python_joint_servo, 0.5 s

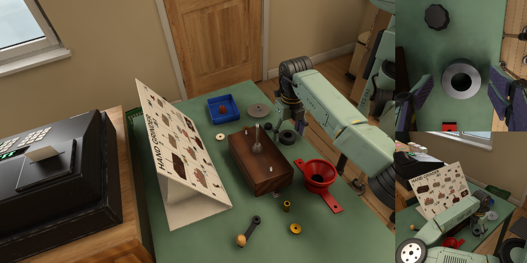R joints -38 101 69 140 67 94 -5, 458 -165 32, 0 0 -100, -98 19 0, 76. Torso joints 556. Base. Camera 915 273 672, -23 -69 -69, -87 46 -17
arm.servo_j([-0.663, 1.771, 1.200, 2.452, 1.161, 1.640, -0.080])
arm.gripper.move(0.076)
torso.move(0.556)
base.move(0.000, 0.000, 0.000)

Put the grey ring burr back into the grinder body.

arm.servo_j([-0.665, 1.770, 1.200, 2.453, 1.163, 1.640, -0.080])
arm.gripper.move(0.036)
